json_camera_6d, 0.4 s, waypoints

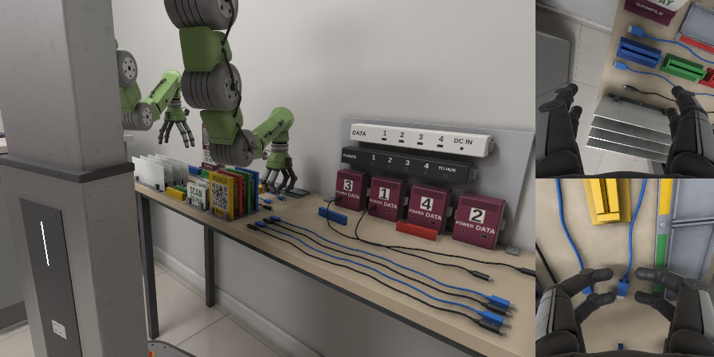R 39 52 1151, -1 97 25, 73 -16 67, 26, tips 18 -21 131, 18 21 131, -18 21 131, -18 -21 131. L -394 -155 1401, -2 96 28, 89 15 -43, 126, tips 18 74 147, 18 -74 147, -18 -74 147, -18 74 147. Base. Camera 367, 2 -97 -26
{"right": {"position": [0.039, 0.052, 1.151], "rotation": [-0.685, -0.187, 0.704, 0.728, -0.162, 0.666], "gripper": 0.026, "thumb": [0.018, -0.021, 0.131], "index": [0.018, 0.021, 0.131], "middle": [-0.018, 0.021, 0.131], "ring": [-0.018, -0.021, 0.131]}, "left": {"position": [-0.394, -0.155, 1.401], "rotation": [0.458, -0.242, 0.856, 0.889, 0.149, -0.433], "gripper": 0.126, "thumb": [0.018, 0.074, 0.147], "index": [0.018, -0.074, 0.147], "middle": [-0.018, -0.074, 0.147], "ring": [-0.018, 0.074, 0.147]}, "base": [0.000, 0.000, 0.000]}

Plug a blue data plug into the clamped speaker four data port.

{"right": {"position": [0.038, 0.055, 1.155], "rotation": [-0.553, -0.215, 0.805, 0.833, -0.129, 0.538], "gripper": 0.017, "thumb": [0.018, -0.016, 0.129], "index": [0.018, 0.015, 0.128], "middle": [-0.018, 0.015, 0.128], "ring": [-0.018, -0.015, 0.128]}, "left": {"position": [-0.394, -0.155, 1.401], "rotation": [0.457, -0.241, 0.856, 0.889, 0.150, -0.433], "gripper": 0.126, "thumb": [0.018, 0.074, 0.147], "index": [0.018, -0.074, 0.147], "middle": [-0.018, -0.074, 0.147], "ring": [-0.018, 0.074, 0.147]}, "base": [0.000, 0.000, 0.000]}
